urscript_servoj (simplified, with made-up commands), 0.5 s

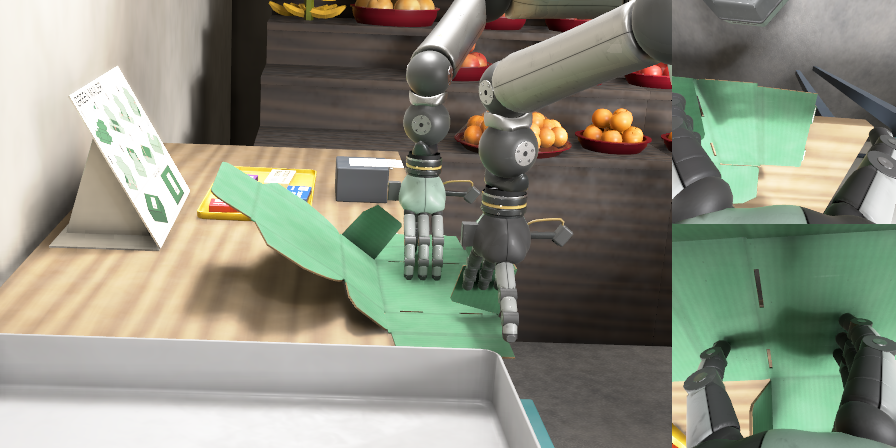R joints 90 21 -115 91 -64 -1 68, 522 -101 798, 0 1 -100, -3 100 1, 125, tips 0 -74 144, 23 69 147, 0 69 147, -23 69 147. L joints 95 47 -117 113 -67 -6 64, 450 245 826, -1 0 -100, 0 100 0, 126, tips 0 102 125, 23 -102 129, 0 -102 129, -23 -101 129. Torso joints 728. Base. Camera 712 1537 1309, -3 -96 -27, -100 2 4
right: servoj([1.5651, 0.3699, -2.0047, 1.5904, -1.1193, -0.0134, 1.1877])
right: rq_move(2)
right: set_thumb([0.000, -0.074, 0.144])
right: set_index([0.023, 0.069, 0.147])
right: set_middle([0.000, 0.069, 0.147])
right: set_ring([-0.023, 0.069, 0.147])
left: servoj([1.6499, 0.8216, -2.0379, 1.9722, -1.1749, -0.0995, 1.1217])
left: rq_move(0)
left: set_thumb([0.000, 0.102, 0.125])
left: set_index([0.023, -0.102, 0.129])
left: set_middle([0.000, -0.102, 0.129])
left: set_ring([-0.023, -0.101, 0.129])
set_torso([0.728])
set_base([0.000, 0.000, 0.0000])

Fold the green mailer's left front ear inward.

right: servoj([1.5493, 0.3543, -2.0175, 1.5744, -1.1141, -0.0256, 1.1855])
right: rq_move(10)
right: set_thumb([0.000, -0.070, 0.145])
right: set_index([0.023, 0.068, 0.147])
right: set_middle([0.000, 0.070, 0.147])
right: set_ring([-0.023, 0.070, 0.147])
left: servoj([1.6032, 0.6425, -2.0162, 1.9303, -1.1624, -0.1138, 1.2617])
left: set_index([0.023, -0.103, 0.128])
left: set_middle([0.000, -0.103, 0.128])
left: set_ring([-0.023, -0.102, 0.128])
set_base([0.000, 0.000, -0.0003])
